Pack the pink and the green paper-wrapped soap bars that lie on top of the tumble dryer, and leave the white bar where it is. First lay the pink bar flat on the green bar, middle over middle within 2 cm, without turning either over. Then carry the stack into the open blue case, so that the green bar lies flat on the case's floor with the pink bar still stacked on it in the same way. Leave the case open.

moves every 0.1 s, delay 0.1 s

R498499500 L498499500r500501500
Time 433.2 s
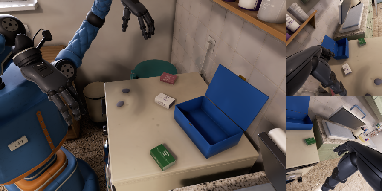C540 R441595354500600500583500444096t517487622i529606624m506607625r482607621e375562305 L488581449500600500417500556096t517513622i529394623m506393625r482393621e434587506

L502503503500502499500t500495502i499506501m500506500r501506500
L507511507501506499500t500489502i499511501m500512500r501512500
L513520512501510499500i499511501m500512500r501512500
L517525517501514498500i500505500m500505500r500505500
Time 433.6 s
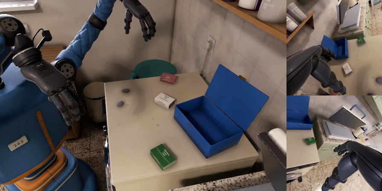C540 R441595354500600500583500445096t517487622i529606624m506607625r482607621e375562305 L491586452501600501422500562083t517503624i528405625m506404625r483404621e438593508

L519527518502516497500t500497500i500504500m500504500r500504500
L518527517503517497500t500497500m500503500
L516525516503518497500t500497500
L515523516502518497500t500497500i500502500
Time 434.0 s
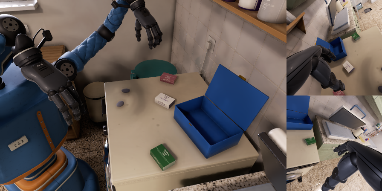C540 R441595354500600500583500445096t517487622i529606624m506607625r482607621e375562305 L500599460506600503440501580075t517499624i528408625m506408625r483408621e446609508

L515523515502518497500t500490501i500506501m500503500
L515522514502518497500t500499500i500501500m500501500
L514522514503518496500t500502499i500498500
L513521514503518496500m500499500
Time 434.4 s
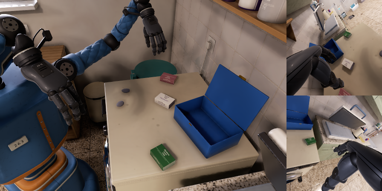C540 R441595354500600500583500445096t517487622i529606624m506607625r482607621e375562305 L508609466511599503464501593070t517496624i527410625m506409625r483408621e452619505

L514521514502518497500
L514521515502517497500
L513522515502517497500
L513522514503518497500
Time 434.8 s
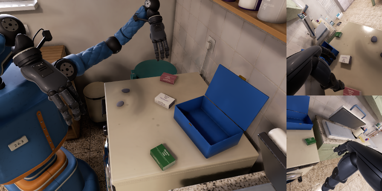C540 R441595354500600500583500445096t517487622i529606624m506607625r482607621e375562305 L515619473516599502490500600073t517498623i528409625m506409625r483408621e453621504

L514522515503518496500
L514522516502518496500
L515524516502517497500
R499499499 L515523515502516497500
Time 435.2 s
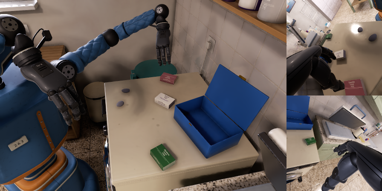C540 R441595354500600500583500445096t517487622i529606624m506607625r482607621e375562305 L522630480520598500517497598073t517498623i528409625m506408625r483408621e451608505

L514523513502516496500
L513525512502515496500
L512527512502514497500
L509527510502511498500
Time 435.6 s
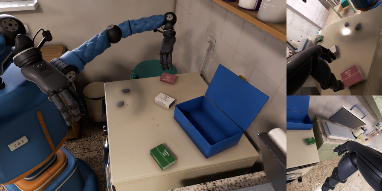C540 R441595354500600500583500444096t517487622i529606624m506607625r482607621e375562305 L529641485524597497538493592073t517498623i528409625m506408625r483408621e457603497

L504526506501507499500
L500517503500503499500
L498506500500501499500
L497499499
